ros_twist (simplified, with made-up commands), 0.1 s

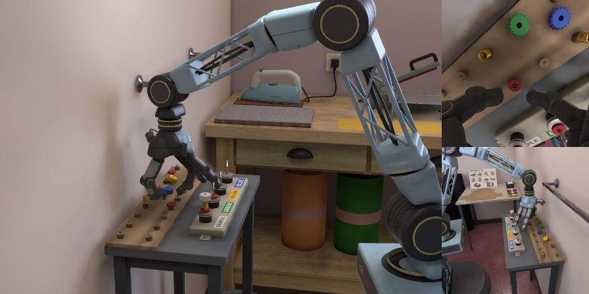R 646 -177 40, 0 0 -100, -78 -62 0, 31, tips 0 -29 158, 30 122 159, 0 26 160, -30 124 157. Camera 495 1294 607, 2 -96 -28, -100 -2 0

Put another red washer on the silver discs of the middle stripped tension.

twist: {linear: {x: 0.002, y: 0.001, z: -0.070}, angular: {x: 0.00, y: 0.00, z: 0.00}}
gripper: {position: 0.023}
thumb: {thumb_x: 0.000, thumb_y: 0.016, thumb_z: 0.000}
index: {index_x: 0.000, index_y: 0.000, index_z: 0.000}
middle: {middle_x: 0.000, middle_y: -0.021, middle_z: 0.000}
ring: {ring_x: 0.000, ring_y: 0.000, ring_z: 0.000}
